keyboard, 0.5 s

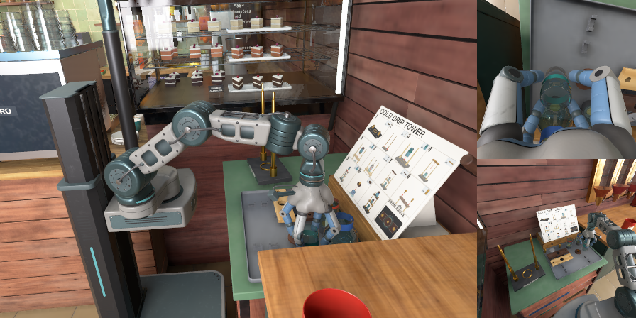R 160 540 706, -1 100 0, 56 0 83, 68, tips 0 -43 158, 44 0 157, 0 43 158, -43 0 158. Camera 625, -2 41 91, 100 4 0

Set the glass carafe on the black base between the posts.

> d1 s1 x11 thumb 0 5 0 index -5 0 -1 middle 0 -6 0 ring 6 0 0
